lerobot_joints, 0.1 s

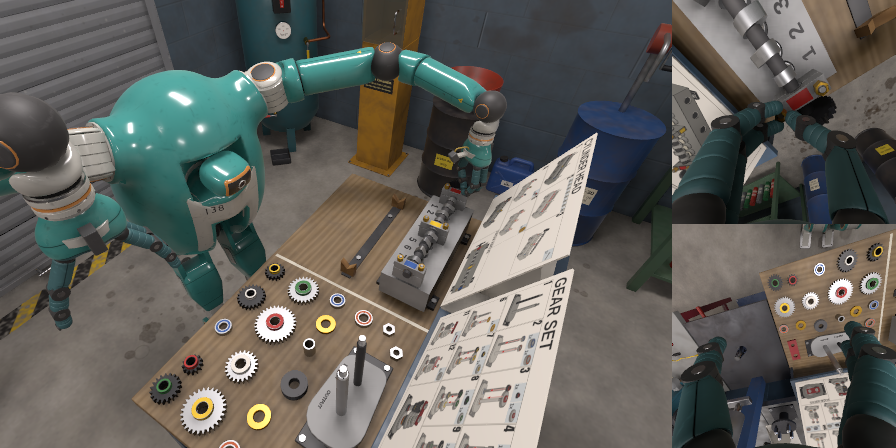R joints 125 85 -84 96 -62 107 131, 417 -319 1206, 0 1 -100, 0 100 1, 126, tips 0 -75 146, 12 74 147, -12 74 147. L joints 93 78 -87 63 -74 83 157, 538 496 979, 2 -1 -100, -89 45 -2, 1, tips 0 10 145, 12 -9 146, -12 -7 146. Torso joints 472. Base. Camera 845 -343 1629, -49 52 -70, 72 69 1
{"right_j1.pos": 125.4, "right_j2.pos": 85.1, "right_j3.pos": -83.7, "right_j4.pos": 95.7, "right_j5.pos": -62.0, "right_j6.pos": 107.2, "right_j7.pos": 130.6, "right_grip.pos": 100, "right_thumb_x.pos": 0.0, "right_thumb_y.pos": -74.9, "right_thumb_z.pos": 145.6, "right_index_x.pos": 11.5, "right_index_y.pos": 73.6, "right_index_z.pos": 146.7, "right_middle_x.pos": -11.5, "right_middle_y.pos": 73.6, "right_middle_z.pos": 146.7, "left_j1.pos": 93.1, "left_j2.pos": 78.1, "left_j3.pos": -87.0, "left_j4.pos": 62.7, "left_j5.pos": -74.1, "left_j6.pos": 82.6, "left_j7.pos": 156.9, "left_grip.pos": 0, "left_thumb_x.pos": 0.0, "left_thumb_y.pos": 9.5, "left_thumb_z.pos": 145.0, "left_index_x.pos": 11.5, "left_index_y.pos": -9.3, "left_index_z.pos": 145.8, "left_middle_x.pos": -11.5, "left_middle_y.pos": -7.0, "left_middle_z.pos": 145.7, "t1.pos": 471.6, "forward.pos": 0.0, "left.pos": 0.0, "turn_left.pos": 0.0}

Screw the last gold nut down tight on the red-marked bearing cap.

{"right_j1.pos": 125.4, "right_j2.pos": 85.1, "right_j3.pos": -83.7, "right_j4.pos": 95.7, "right_j5.pos": -62.0, "right_j6.pos": 107.2, "right_j7.pos": 130.6, "right_grip.pos": 100, "right_thumb_x.pos": 0.0, "right_thumb_y.pos": -74.9, "right_thumb_z.pos": 145.6, "right_index_x.pos": 11.5, "right_index_y.pos": 73.6, "right_index_z.pos": 146.8, "right_middle_x.pos": -11.5, "right_middle_y.pos": 73.6, "right_middle_z.pos": 146.8, "left_j1.pos": 91.7, "left_j2.pos": 77.2, "left_j3.pos": -84.6, "left_j4.pos": 60.8, "left_j5.pos": -74.7, "left_j6.pos": 84.0, "left_j7.pos": 127.4, "left_grip.pos": 0, "left_thumb_x.pos": 0.0, "left_thumb_y.pos": 2.2, "left_thumb_z.pos": 141.8, "left_index_x.pos": 11.5, "left_index_y.pos": -3.4, "left_index_z.pos": 143.5, "left_middle_x.pos": -11.5, "left_middle_y.pos": -2.0, "left_middle_z.pos": 143.7, "t1.pos": 471.5, "forward.pos": -0.1, "left.pos": 0.0, "turn_left.pos": 0.0}
